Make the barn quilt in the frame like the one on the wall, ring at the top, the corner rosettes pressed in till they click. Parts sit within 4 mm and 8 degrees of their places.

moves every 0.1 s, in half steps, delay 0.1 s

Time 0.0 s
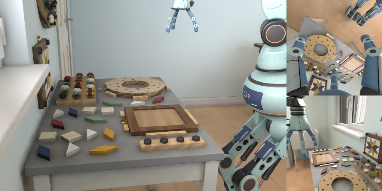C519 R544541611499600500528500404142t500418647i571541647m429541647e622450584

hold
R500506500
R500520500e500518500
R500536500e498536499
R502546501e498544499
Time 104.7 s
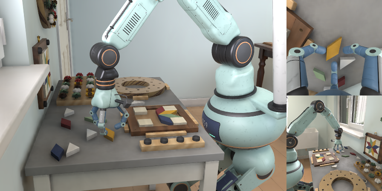C519 R473611468501600500407500463047t500468633i528516633m473515633e526488500

hold
R500506500
R500512500
R500516500
R500514500
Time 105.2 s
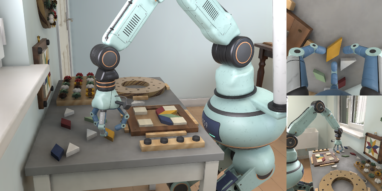C519 R473613468500600500407500462047t500468633i528516633m473515633e525489500

R500508500
hold
hold
Rt500504500i496498500m505498500
hold
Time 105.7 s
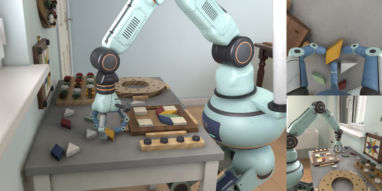C519 R473614468500600500407500462047t500468633i528516633m473515633e525490500

Ri495498500m505497500
Rt500506500i495498500m504497500
Rt500501500i499500500m501499500
Rt500503499i497498498m503498498
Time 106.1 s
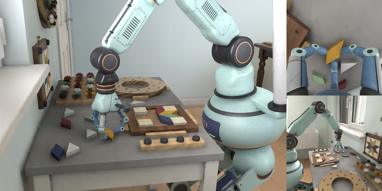C519 R473614468500600500407500462037t500473633i523514633m478513633e525490500

Ri497497497m504497497
Rt500504498
Ri497497498
hold
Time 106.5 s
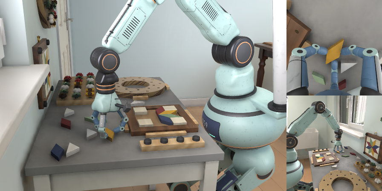C519 R473614468500600500407500462036t500473633i522514632m479513632e525490500

hold
R500492500
R500482500499498502500
R505468504499484502500
R511456512500470500500
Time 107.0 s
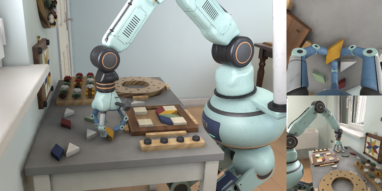C519 R473611468500600499408500460036t500473633i522514632m479513632e527487501

R523450528500464500500
R540452546500464500500
R552466559501464498500
R555480564501464498500
